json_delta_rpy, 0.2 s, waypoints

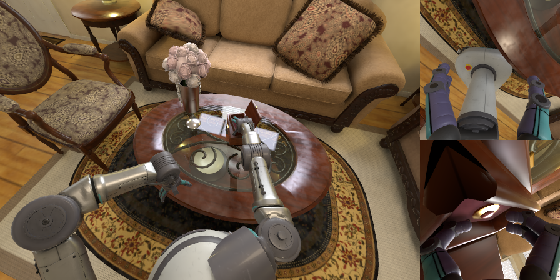R 519 -454 90, 61 -37 -70, 74 57 34, 34, tips 0 -24 84, 8 21 85, -8 21 85. L 275 -24 213, 0 0 -100, 0 -100 0, 83, tips 0 50 96, 8 -49 97, -8 -49 97. Camera 46 -34 778, 52 -27 -81, -46 -89 0

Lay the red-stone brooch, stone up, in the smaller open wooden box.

{"right": {"position": {"x": 1.1, "y": -0.6, "z": 17.5}, "rotation": {"roll": -0.1, "pitch": -0.2, "yaw": 0.1}, "grip": 0.27, "thumb": {"thumb_x": 0.0, "thumb_y": 7.2, "thumb_z": -2.0}, "index": {"index_x": 0.0, "index_y": -3.4, "index_z": -0.5}, "middle": {"middle_x": 0.0, "middle_y": -4.6, "middle_z": -1.5}}, "left": {"position": {"x": -0.1, "y": 0.1, "z": 0.1}}}
